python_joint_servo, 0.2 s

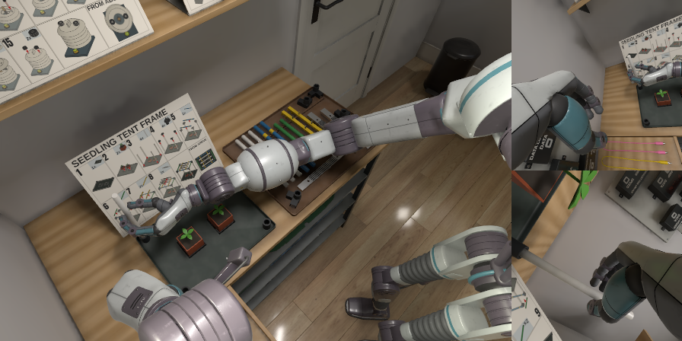R joints 48 27 -41 84 -154 5 103, 913 -94 190, 99 -10 2, 10 99 0, 26, tips 21 35 153, 33 81 154, 9 81 154. L joints 84 51 -49 112 66 -86 31, 697 199 435, 0 0 -100, -94 34 0, 36, tips 21 -30 153, 34 -86 155, 9 -86 154. Torso joints 534. Base. Camera 532 303 1003, 4 -57 -82, -100 -6 -1
right.servo_j([0.832, 0.463, -0.709, 1.468, -2.690, 0.081, 1.806])
right.gripper.move(0.026)
right.move_thumb(0.021, 0.035, 0.153)
right.move_index(0.033, 0.081, 0.154)
right.move_middle(0.009, 0.081, 0.154)
left.servo_j([1.467, 0.882, -0.858, 1.950, 1.153, -1.503, 0.546])
left.gripper.move(0.036)
left.move_thumb(0.021, -0.030, 0.153)
left.move_index(0.034, -0.086, 0.155)
left.move_middle(0.009, -0.086, 0.154)
torso.move(0.534)
base.move(0.000, 0.000, 0.000)

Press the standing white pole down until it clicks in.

right.servo_j([0.834, 0.464, -0.705, 1.478, -2.686, 0.093, 1.804])
right.move_thumb(0.021, 0.034, 0.153)
right.move_index(0.034, 0.081, 0.154)
right.move_middle(0.009, 0.082, 0.154)
left.move_index(0.034, -0.086, 0.154)
left.move_middle(0.009, -0.087, 0.154)
